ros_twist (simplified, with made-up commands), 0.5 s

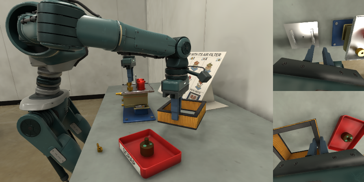R 497 -360 85, 0 0 -100, -60 -80 0, 11. L 371 63 133, 1 -1 -100, -29 -96 1, 28. Base. Camera 342 -826 295, 6 97 -25, 100 -8 -5

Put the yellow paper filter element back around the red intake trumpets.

right_twist: {linear: {x: -0.061, y: 0.098, z: 0.201}, angular: {x: 0.00, y: 0.00, z: 0.55}}
right_gripper: {position: 0.009}
left_twist: {linear: {x: 0.023, y: 0.199, z: -0.099}, angular: {x: 0.01, y: 0.02, z: 0.47}}
left_gripper: {position: 0.028}
cmd_vel: {linear: {x: 0.000, y: 0.000}, angular: {z: 0.000}}
